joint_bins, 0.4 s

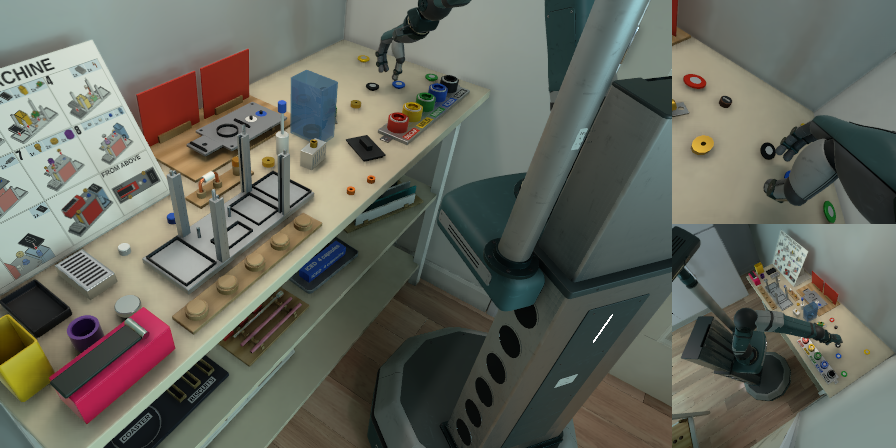R joints -9 19 110 14 0, 609 101 916, 0 0 -100, 99 16 0, 37, tips 15 21 124, 24 73 125, 7 74 125. Torso joints 525. Base. Camera -496 670 1471, 69 -29 -66, -33 -94 7

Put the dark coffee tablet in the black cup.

102 153 90 141 128 100 128 128 128 128 128 128 128 128 128 128 128 128 128
